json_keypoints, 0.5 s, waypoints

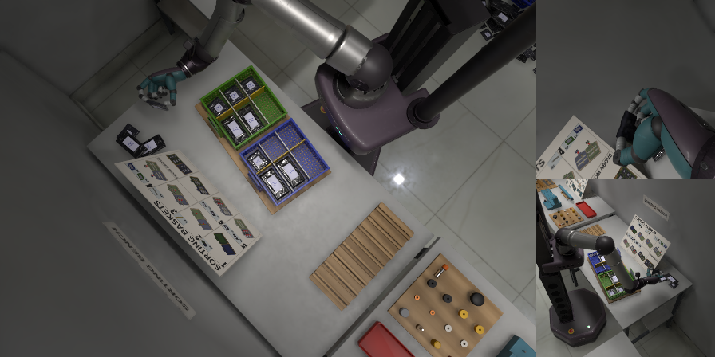R 601 -247 951, 62 79 -5, 79 -62 0, 31, tips 15 16 108, 16 78 108, 7 45 63, -10 43 56, -22 41 51. Base. Camera 473 262 1972, -7 -15 -99, -89 45 0
{"arm": {"points": [526.8, -341.7, 956.9, 580.9, -231.8, 950.7, 620.7, -263.0, 950.6], "thumb": [15.2, 15.7, 108.4], "index": [15.8, 77.5, 108.5], "middle": [6.6, 45.0, 63.1], "ring": [-10.4, 43.0, 56.0], "little": [-21.7, 41.4, 50.9]}, "base": [0.0, 0.0, 0.000]}

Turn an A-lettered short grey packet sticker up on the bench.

{"arm": {"points": [526.4, -341.7, 831.7, 586.7, -236.7, 825.2, 614.6, -258.8, 825.0], "thumb": [15.4, 25.4, 105.9], "index": [17.1, 68.1, 105.7], "middle": [6.6, 45.0, 63.0], "ring": [-10.7, 43.4, 56.3], "little": [-21.3, 41.4, 51.0]}, "base": [-0.1, 0.1, 0.000]}
